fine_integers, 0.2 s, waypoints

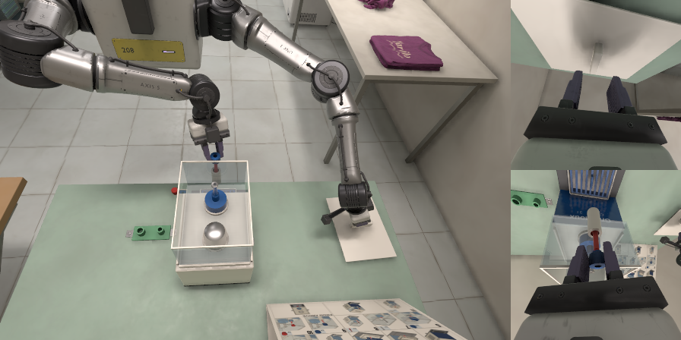R 418 202 292, 32 12 -94, -35 94 0, 25. L 527 676 96, -4 47 -88, -100 -6 1, 42. Base. Camera 894 244 877, -58 10 -81, 6 99 8
41812,20188,29211,-4907,27578,912,2547,52690,67611,9568,-20131,18909,5137,4190,0,0,0

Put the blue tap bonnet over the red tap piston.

41812,20187,28911,-4839,27546,830,0,52671,67664,9575,-20131,18909,5136,4190,3,-42,-3
